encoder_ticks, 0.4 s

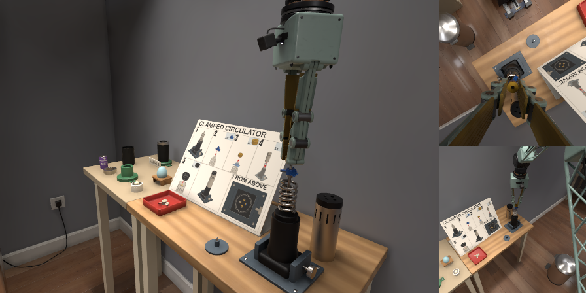R joints 26 37 94 0 48 -168, 756 -360 274, 0 0 -100, 63 78 0, 24. Torso joints 154. Camera 308 -610 395, 68 70 -23, 72 -69 3
2348,2472,3123,2050,2596,142,24,154

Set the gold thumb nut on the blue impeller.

2348,2477,3127,2049,2586,142,0,154
